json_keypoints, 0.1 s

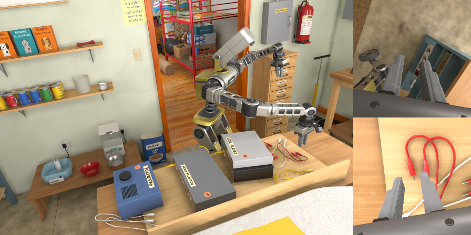R 589 -191 94, 0 0 -100, -44 -90 0, 24. L 341 403 273, 16 5 -98, 88 -46 12, 24. Base. Camera 637 -1438 897, -51 73 -47, 85 52 -10
{"right": {"points": [589.2, -190.2, 214.4, 599.0, -170.8, 94.3, 579.3, -210.7, 94.5]}, "left": {"points": [320.9, 396.4, 390.9, 360.0, 392.5, 275.4, 321.3, 412.7, 270.0]}, "base": [0.0, 0.0, 0.000]}

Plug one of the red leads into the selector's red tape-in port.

{"right": {"points": [587.1, -189.5, 201.4, 596.0, -170.9, 81.5, 578.0, -207.2, 81.3]}}
